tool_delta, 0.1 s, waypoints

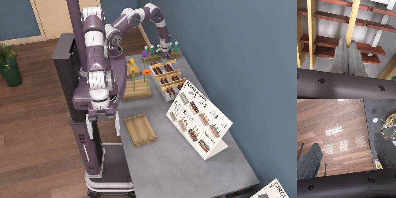R -174 867 643, 5 94 -35, 99 0 14, 94. L 113 1300 1621, -1 100 0, -37 0 93, 5. Base. Camera 1442, 0 72 69, 100 0 0

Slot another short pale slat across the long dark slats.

R500500500500500500500 L502501517500500499495 B500500500
